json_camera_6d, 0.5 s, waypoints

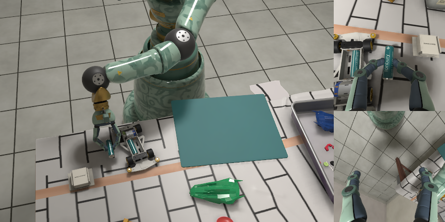R -168 -325 948, -2 63 77, 81 46 -36, 83, tips 0 -50 96, 0 49 97. L -145 91 885, 17 98 13, -96 20 -22, 8, tips 0 9 96, 0 -10 96. Camera 1534, 2 -64 -77
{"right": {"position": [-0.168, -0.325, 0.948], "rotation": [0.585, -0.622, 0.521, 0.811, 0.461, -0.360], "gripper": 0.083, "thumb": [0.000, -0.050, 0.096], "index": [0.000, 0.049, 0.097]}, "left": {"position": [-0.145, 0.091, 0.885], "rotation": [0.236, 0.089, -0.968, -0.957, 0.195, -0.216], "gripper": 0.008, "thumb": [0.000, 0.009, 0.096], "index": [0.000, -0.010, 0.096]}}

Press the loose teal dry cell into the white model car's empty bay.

{"right": {"position": [-0.167, -0.325, 0.947], "rotation": [0.585, -0.621, 0.522, 0.811, 0.461, -0.360], "gripper": 0.083, "thumb": [0.000, -0.049, 0.096], "index": [0.000, 0.049, 0.097]}, "left": {"position": [-0.078, 0.071, 0.898], "rotation": [0.363, 0.123, -0.924, -0.914, 0.242, -0.326], "gripper": 0.000, "thumb": [0.000, -0.011, 0.083], "index": [0.000, 0.018, 0.077]}}
